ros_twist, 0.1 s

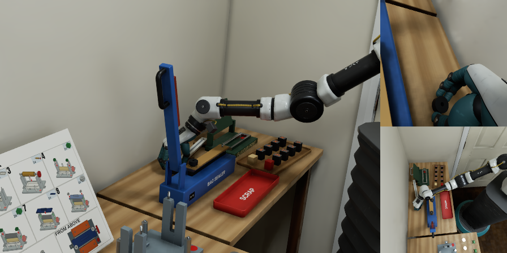R 575 -444 18, 0 0 -100, 99 17 0, 24, tips 15 28 124, 24 66 125, 7 67 125, -10 43 56, -22 42 51. Base. Camera 715 1134 748, -11 -93 -34, -99 9 7

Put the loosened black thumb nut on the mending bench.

twist: {linear: {x: -0.001, y: -0.004, z: 0.017}, angular: {x: 0.00, y: 0.00, z: 0.00}}
gripper: {position: 0.047}
thumb: {thumb_x: 0.000, thumb_y: -0.128, thumb_z: 0.000}
index: {index_x: -0.001, index_y: 0.120, index_z: -0.001}
middle: {middle_x: 0.000, middle_y: 0.121, middle_z: 0.001}
ring: {ring_x: 0.001, ring_y: -0.013, ring_z: 0.021}
little: {little_x: 0.000, little_y: 0.000, little_z: 0.000}
cmd_vel: {linear: {x: 0.000, y: 0.000}, angular: {z: 0.00}}
